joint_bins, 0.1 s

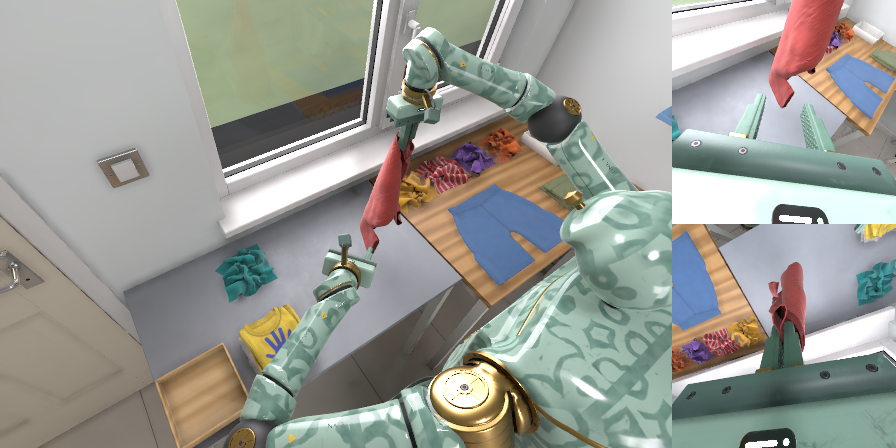R joints 117 7 -88 54 -124 135 9, 537 -55 505, -1 1 -100, 17 99 1, 3. L joints 60 65 -72 131 57 -34 33, 450 120 311, 54 -70 -47, -79 -61 -1, 46. Torso joints 386. Base. Camera 89 470 1049, 49 -37 -79, -55 -83 5

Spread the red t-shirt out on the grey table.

128 128 128 128 128 128 128 1 128 128 128 128 128 128 128 107 128 128 128 128
